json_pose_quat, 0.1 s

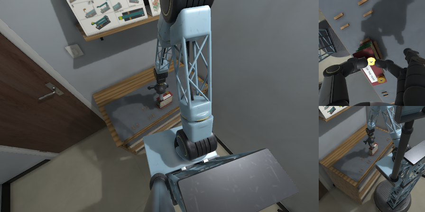R 538 18 946, 0 0 -100, 99 -15 0, 16, tips 0 -22 158, 30 96 176, 0 17 160, -30 108 170. Base. Camera 4 184 1736, 48 -14 -86, -28 -96 0
{"arm": {"position": [0.538, 0.018, 0.946], "rotation": [0.002, 0.759, 0.652, 0.001], "gripper": 0.016, "thumb": [0.000, -0.022, 0.158], "index": [0.030, 0.096, 0.176], "middle": [0.000, 0.017, 0.160], "ring": [-0.030, 0.108, 0.170]}, "base": [0.000, 0.000, 0.000]}

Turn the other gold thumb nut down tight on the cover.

{"arm": {"position": [0.537, 0.017, 0.945], "rotation": [-0.001, 0.781, 0.625, -0.002], "gripper": 0.001, "thumb": [0.000, -0.008, 0.150], "middle": [0.000, -0.006, 0.146]}}
